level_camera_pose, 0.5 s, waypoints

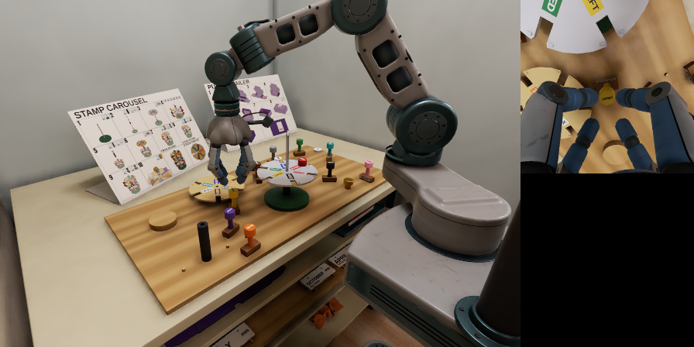R -81 328 680, 0 100 0, -59 0 -80, 39, tips 0 -29 157, 28 0 158, 0 29 158, -28 0 157. Base. Camera 452, -1 43 90, 100 2 0
R480582420500600500441500420039t500500500i500500500m500500500r500500500 B500500500

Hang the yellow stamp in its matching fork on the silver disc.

R480593420500600500441500420039
